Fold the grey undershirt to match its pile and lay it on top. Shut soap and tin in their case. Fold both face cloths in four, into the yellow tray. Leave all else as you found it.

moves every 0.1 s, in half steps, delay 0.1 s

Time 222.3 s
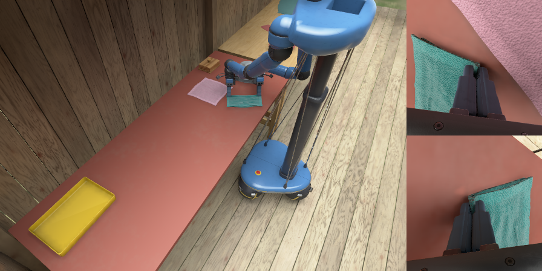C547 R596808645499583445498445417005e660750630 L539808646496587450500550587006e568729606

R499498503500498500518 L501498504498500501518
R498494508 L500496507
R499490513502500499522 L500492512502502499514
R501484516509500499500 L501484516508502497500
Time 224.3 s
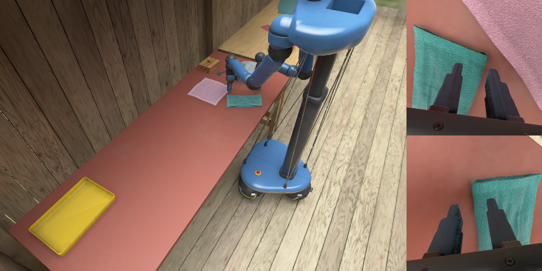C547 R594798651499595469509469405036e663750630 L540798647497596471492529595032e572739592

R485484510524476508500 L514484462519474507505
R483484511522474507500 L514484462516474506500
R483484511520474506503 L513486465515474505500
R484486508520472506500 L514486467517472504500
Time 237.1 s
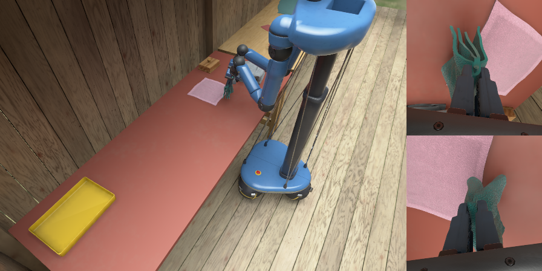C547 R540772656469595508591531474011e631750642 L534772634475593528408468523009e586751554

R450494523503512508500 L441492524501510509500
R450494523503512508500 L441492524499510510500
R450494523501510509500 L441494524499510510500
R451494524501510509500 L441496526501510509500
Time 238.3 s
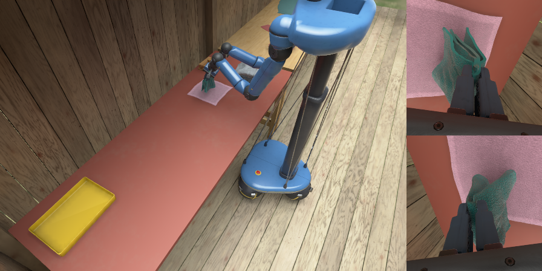C547 R506770671457589516576545453011e608742647 L495769651467588534422454542009e566745574

R450498523500510507500 L441498526499510506500
R449498521500510507500 L443498525501510504500
R449498521498508508500 L443498525503510505500
R449498521498508508500 L441498526505510504500
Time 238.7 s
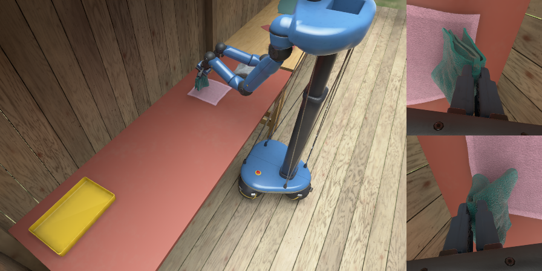C547 R495769676453587519570549448011e600737649 L482769657466587537427451548009e558740580

R448498522500510507500 L441498526506510501500
R448500522500510507500 L443498525507512500500
R449500521500508507500 L443498525508512502500
R451498520500508507500 L443498525508510502500
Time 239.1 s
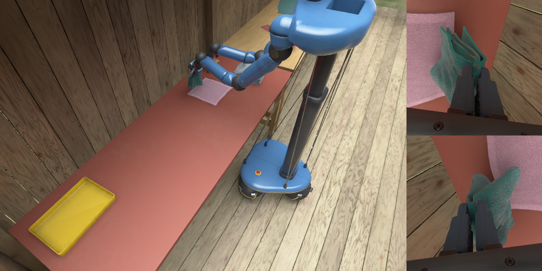C547 R483769681450584521563552443011e591731651 L469769662469585543431449551009e548734585

R454498521499508506500 L444498524507510500500
R457498518499508506500 L450498523507510500500
R465500516499506506500 L462498518507508500500
R476500511498504504500 L473498513504506499500
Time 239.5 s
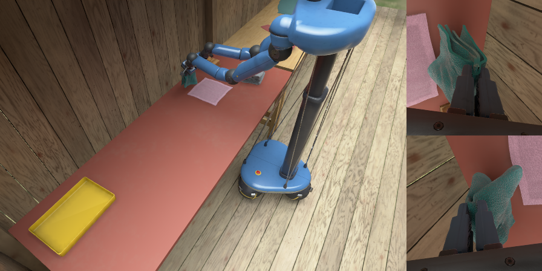C547 R473769685448582523558554439011e583723654 L458769668473582550435446553009e538725589

R487498506 L485498507503502501500
L496498501
hold
hold
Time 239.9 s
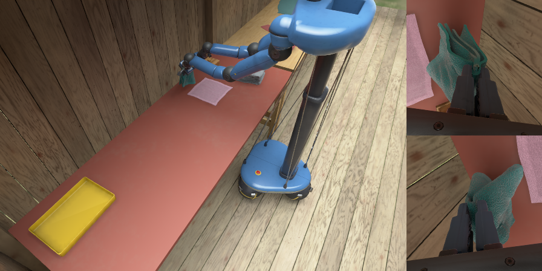C547 R470769686447582523557554438011e579719655 L455769669474581552435445553009e535721590

hold
hold
hold
hold
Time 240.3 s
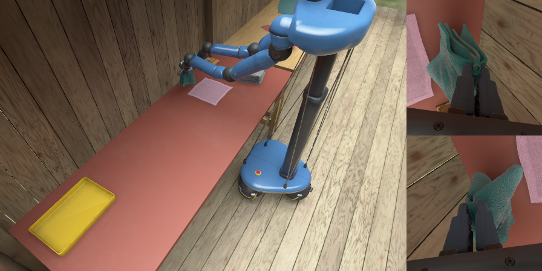C547 R470769686447582523557554438011e580719655 L455769669474581552435445553009e535721590

hold
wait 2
B500503500
B500508500
B500513500
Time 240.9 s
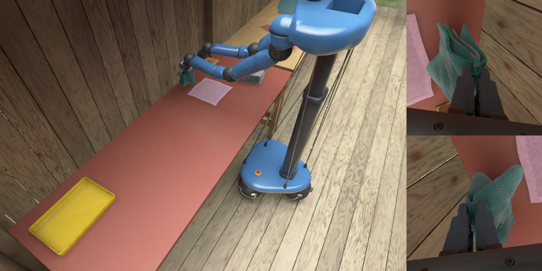C547 R470769686447582523557554438011e579719654 L455769669474581552435445553009e534721590

B500517500
B499522500
B499526500
B499530500
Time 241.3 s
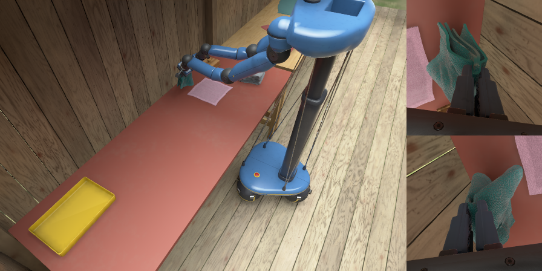C547 R466769680447582523557554438011e575719648 L451769663474581552435445553009e531721584

B500534500
B500538499
B500542499
B499546500
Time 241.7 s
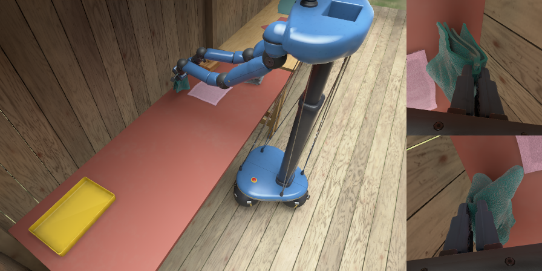C547 R459769667447582523556554438011e568719636 L444769650474581552435445553009e523721571

B499549500
B499552500
B499554500
B499557499
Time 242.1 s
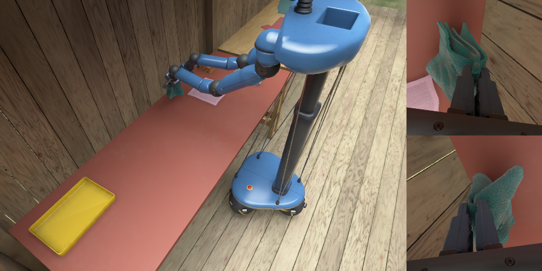C547 R447769649447582523556554438011e556719618 L432769632474581552435445553009e511721553

B499559499
B499561500
B499563500
B499564499
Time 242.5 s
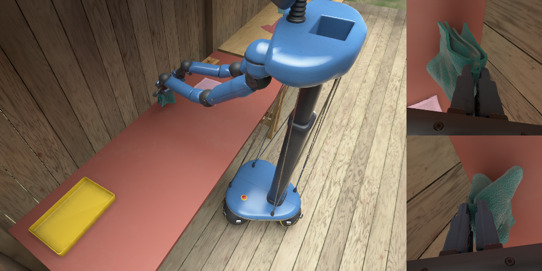C547 R434769627447582523556554437011e542719596 L418769610474581552435445553009e497721531

B499565499
B499565500
B499566500
B499566500
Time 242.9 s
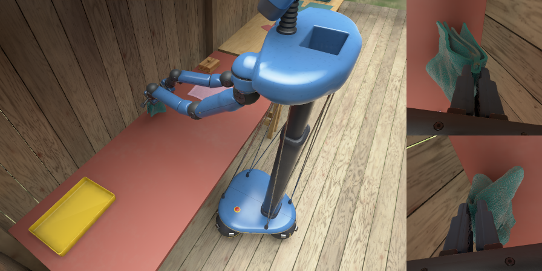C547 R418769603447582523556554437011e527719571 L403769586474581552436445553009e482721507

B499565499
B499564499
B499563500
B498562500
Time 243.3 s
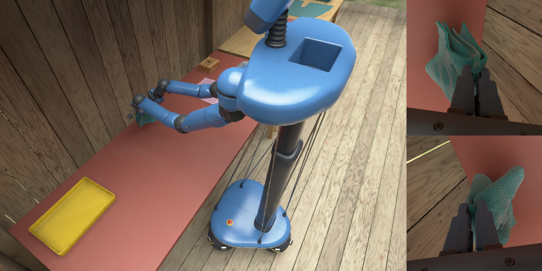C547 R403769579448582523556554437011e512719547 L387769562474581552436445554009e466721483

B499561500
B499558499
B499556499
B499553500
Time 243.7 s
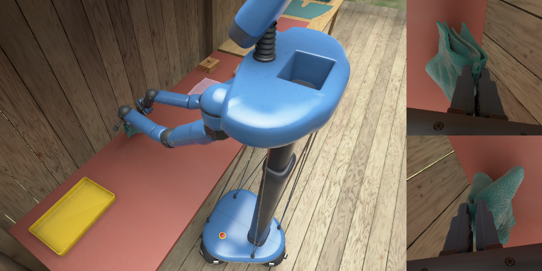C547 R388769556447582524556554437011e497719524 L373769539474581552436445554009e452721460

B499550500
B499547500
B499544500
B500540500
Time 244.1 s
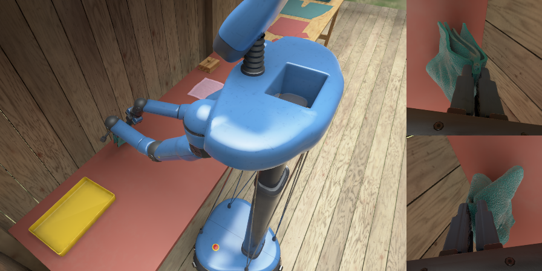C547 R376769537448582524556554437011e485719505 L361769520474581552436445554009e440721441

B500536499
B499532499
B499529500
B500524500
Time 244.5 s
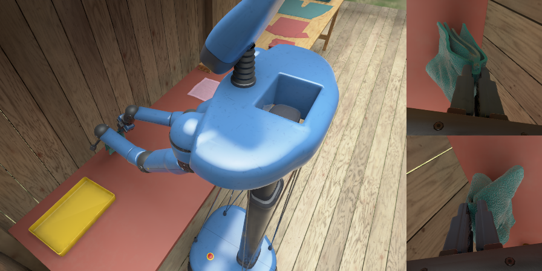C547 R368769523448582524556554437011e476719491 L352769507474581552436445554009e431721427

B500519500
B500515500
B500510500
B500505500
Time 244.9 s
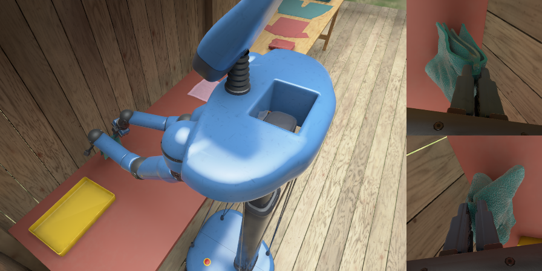C547 R363769516448582524556554437011e472719484 L347769499474581552436445554009e426721420

B500504501
B501511504
B503522509
B505534515
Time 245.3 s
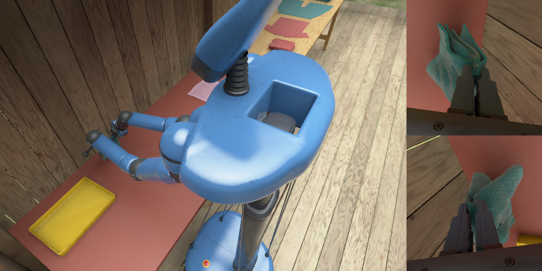C547 R361769514447582523556554437011e469719481 L346769497474582552436445554009e424721417

B506545519
B507554523
B508559525
B509562526
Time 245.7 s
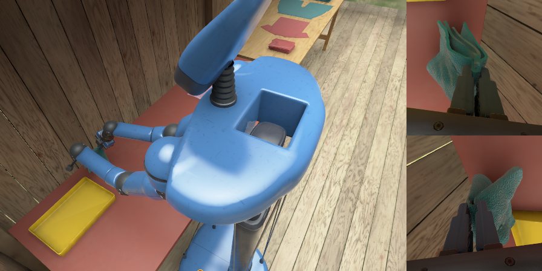C547 R343769490446582520560554441011e453719464 L329769472471582550433445550009e412721397

B508562526
B508560526
B507555524
B507549522
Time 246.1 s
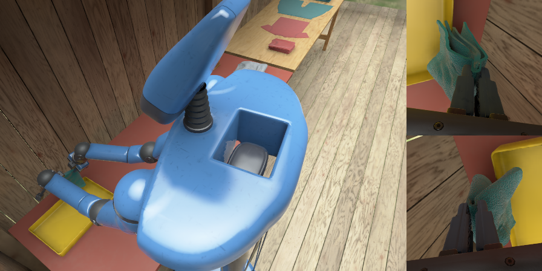C547 R319769453445582516564554446011e431719436 L306769434467581548429445544009e395721367

B506541518
B504531513
B502519508
B501507504
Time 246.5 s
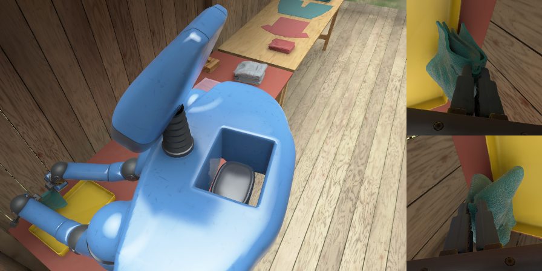C547 R304769426444582513567554450011e417719417 L292769406465581546427445540009e385721345

hold
hold
L501498504500500500500
L499500496
